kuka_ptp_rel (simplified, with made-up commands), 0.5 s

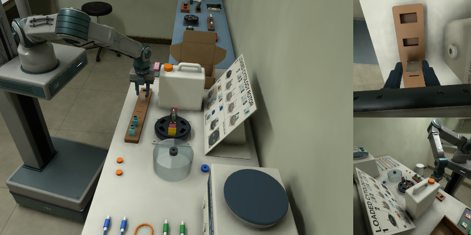R joints 32 67 60 113 104 -53 -29, 508 109 67, -1 3 -100, 99 16 0, 37. Torso joints 581. Base. Camera 903 -927 857, -16 75 -65, 97 25 6

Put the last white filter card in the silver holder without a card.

PTP_REL {A1 -0.03, A2 0.01, A3 0.04, A4 -0.05, A5 0.08, A6 -0.04, A7 -0.06}
GRIP(28.3)
